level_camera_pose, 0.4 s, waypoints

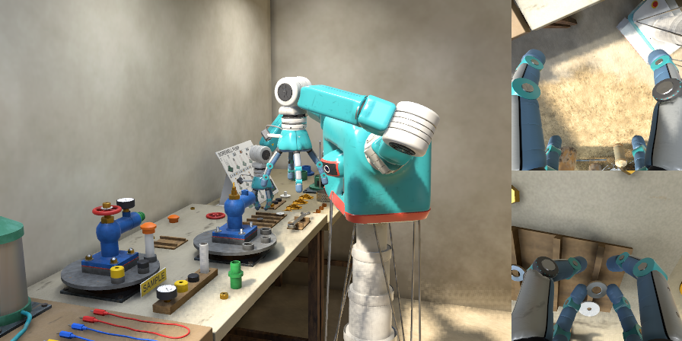R 15 563 2180, 2 100 0, 82 -1 57, 34, tips 0 -23 123, 23 0 123, 0 24 124, -24 0 123. L 88 277 1306, 0 100 0, -7 0 100, 126, tips 0 73 123, 73 0 123, 0 -73 123, -73 0 123. Base. Camera 605, 0 19 98, 100 2 0
R504641795502600500582499557034t500500500i500500500m500500500r500500500 L522569576500600500493500600126t500500500i500500500m500500500r500500500 B500500500

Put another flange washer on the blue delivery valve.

R501637789502600499583499556032i499500500m500498499r502500499
